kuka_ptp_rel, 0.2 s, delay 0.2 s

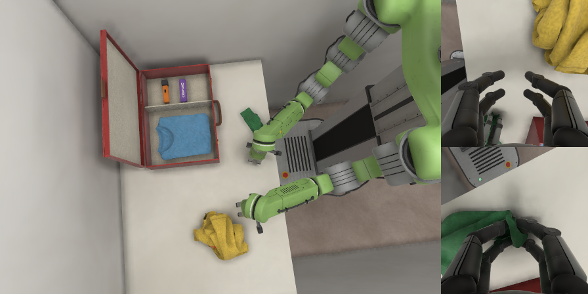R joints -39 -3 28 82 131 135 101, 392 59 17, 1 2 -100, 37 93 2, 3, tips 19 -10 145, 18 9 145, -18 8 144, -18 -9 145. L joints 13 -28 85 51 128 137 -59, 454 283 110, 0 0 -100, 100 9 0, 33, tips 18 25 147, 18 -25 147, -18 -25 147, -18 25 147. Torso joints 747. Base. Camera 565 253 1257, -2 -19 -98, -99 11 -1

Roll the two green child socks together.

R: PTP_REL {A1 1.97, A2 -2.94, A3 -0.11, A4 4.91, A5 4.24, A6 -2.58, A7 0.10}
R: GRIP(0.0)
R: SET_middle({middle_x 0.0, middle_y -1.2, middle_z -0.7})
L: PTP_REL {A1 -0.01, A2 0.07, A3 -0.05, A4 -0.04, A5 0.01, A6 -0.02, A7 0.02}
L: GRIP(33.5)
